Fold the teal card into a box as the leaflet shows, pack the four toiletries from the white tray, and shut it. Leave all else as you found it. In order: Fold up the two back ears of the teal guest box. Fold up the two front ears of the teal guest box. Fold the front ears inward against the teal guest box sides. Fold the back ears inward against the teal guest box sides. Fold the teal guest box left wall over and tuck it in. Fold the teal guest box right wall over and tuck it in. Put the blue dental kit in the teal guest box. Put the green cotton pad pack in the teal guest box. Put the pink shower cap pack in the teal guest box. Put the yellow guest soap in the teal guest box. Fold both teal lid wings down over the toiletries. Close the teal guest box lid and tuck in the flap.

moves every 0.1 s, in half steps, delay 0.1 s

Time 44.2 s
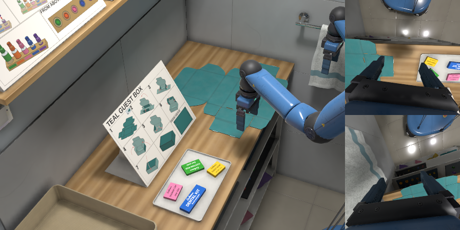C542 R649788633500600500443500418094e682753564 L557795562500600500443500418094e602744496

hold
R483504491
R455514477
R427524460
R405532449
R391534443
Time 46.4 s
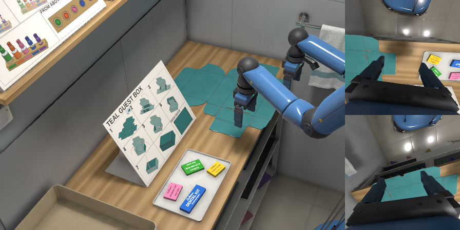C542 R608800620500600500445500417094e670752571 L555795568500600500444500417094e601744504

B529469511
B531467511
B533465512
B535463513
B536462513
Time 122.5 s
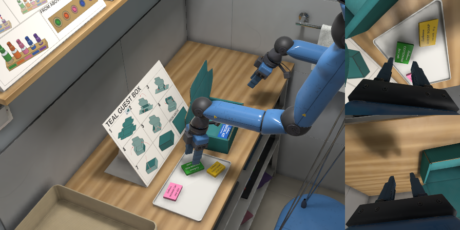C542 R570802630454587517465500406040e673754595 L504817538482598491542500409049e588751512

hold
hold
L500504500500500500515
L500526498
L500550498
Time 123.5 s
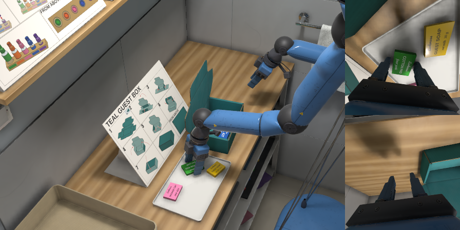C542 R570802630454587517465500406040e673754595 L504830538481598491543500410064e586750514

hold
hold
hold
L500500498
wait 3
L500500500500500500477
hold
hold
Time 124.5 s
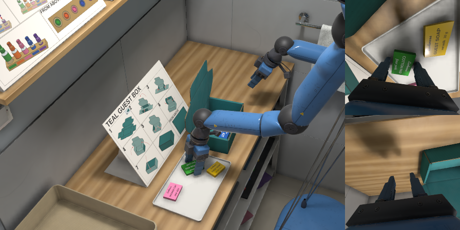C542 R570802630454587517465500406040e673754595 L504830538481598491543500410064e586750513

hold
hold
hold
L502482500500502500500
L503450505500504500490
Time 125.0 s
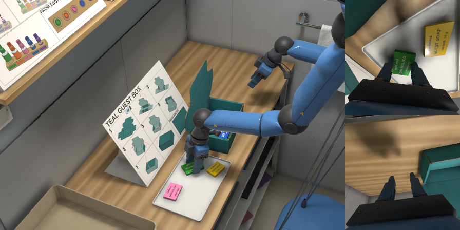C542 R570802630454587517465500406040e673754595 L504830538481598491543500410048e586750513

L513422518500510500500
L528402539500518502500
L545416562499530504500
L560452586497542506500
L562484607497546504500
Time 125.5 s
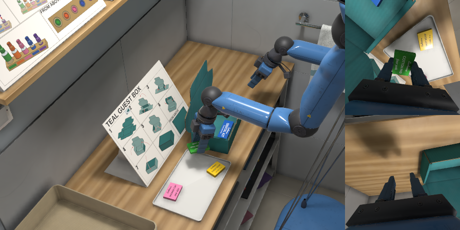C542 R570802630454587517465500406040e673754595 L512809548477597495525501403047e594752512

L554496620500542500500
L547496627501540496500
L547494631501538496500
L546494633501536496500
L546494633501536496500
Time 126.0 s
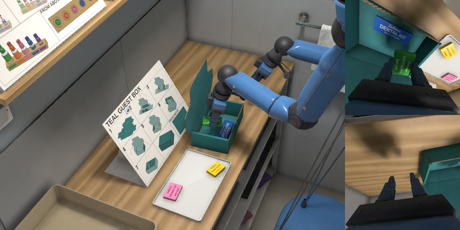C542 R570802630454587517465500406040e673754595 L527808581476597502487499401047e595751520

R500500500500500502500 L543498616501534496500
L533502588501526496500
L520504554501516496500
L508502524
hold
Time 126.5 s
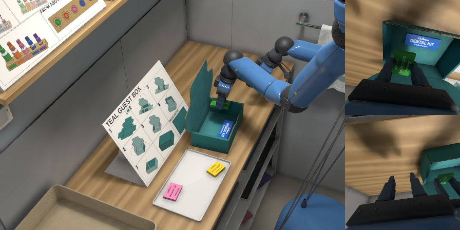C542 R570802631453587517465500406040e673754595 L535808605481598507465499406047e591746534

hold
hold
L491524503
L485552506
L481566507
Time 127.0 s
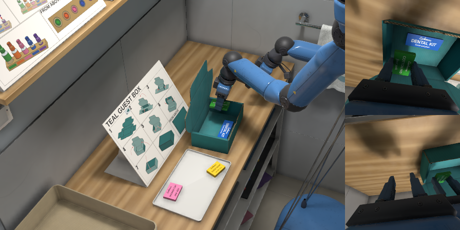C542 R570802630453587517465500406040e673754595 L534812605481598507465500406047e590745535

L478568509
L485558506502500500500
L493542503
L500534500
R502498500 L502528500
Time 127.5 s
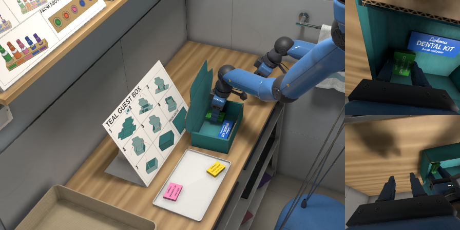C542 R570802630453587517465500406040e673754595 L530827607481598507465500406047e585741541

L500516500
hold
hold
hold
L502500500500500500510
L502500500500500500509
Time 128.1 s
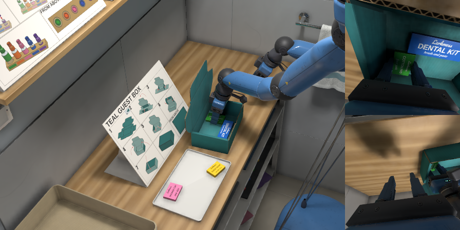C542 R570802631453587517465500406040e673754595 L530830607481598508465500406047e584740543

hold
hold
L500492500
L498464500
L500434498
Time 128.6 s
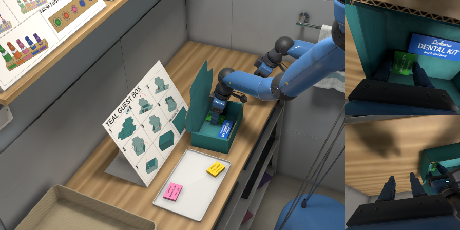C542 R570802631453587517465500406040e673754595 L530829607481598507465500406056e584740543

L499404496500498500500
L497392483500492500500
L485424443498476502500
L471470400496458501500
L462496377496448501500
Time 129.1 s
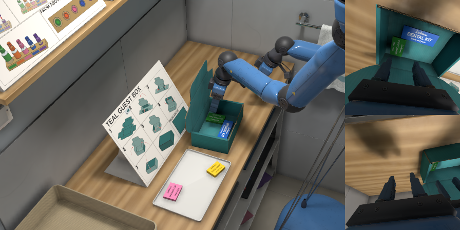C542 R570802631453587517465500406040e673754595 L528807598479598505477500403056e589745534

L460504366496446501500
L460506364494444501500
L460504364494442501500
L460502368496444501500
L457504370496444501500
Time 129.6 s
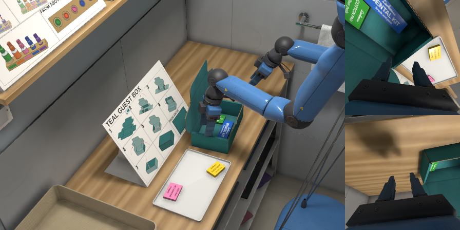C542 R570802630453587517465500406040e673754595 L517808563480597490528496404056e592750520

L449502373498444502500
L440500379500444502500
L431500386502444502500
L424504391502444502500
L423522399504446503500
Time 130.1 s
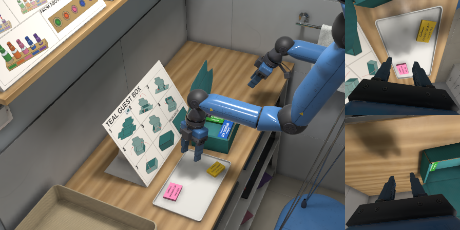C542 R570802630453587517465500406040e673754595 L503808533486597482569497428056e585750513

L428538406504450503500
L441542422504460503500
L458534443502470502500
L477520468500484502500
hold
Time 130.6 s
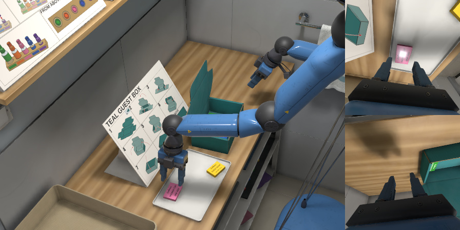C542 R570802630453587517465500406040e673754595 L485818509493598481593499463056e568742509

hold
hold
hold
hold
L502526500500500500503
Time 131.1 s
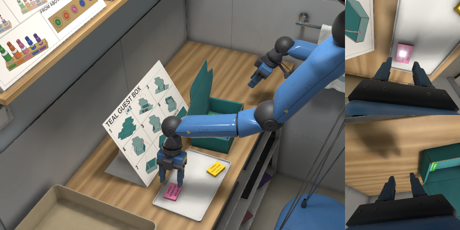C542 R570802631453587517465500406040e673754595 L485818509492598480593500463056e566742509

L504550499
L504558499
L502550500
L502530502
hold
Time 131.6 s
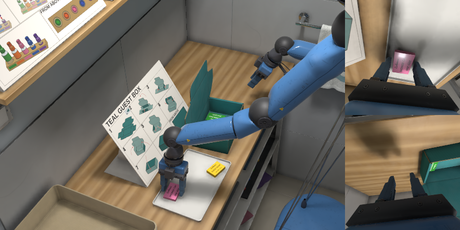C542 R570802630453587517465500406040e673754595 L486829509493598480593499463059e562739510

L502502500502502500500
hold
L500500498500500500500
hold
hold
L500500500500500500480
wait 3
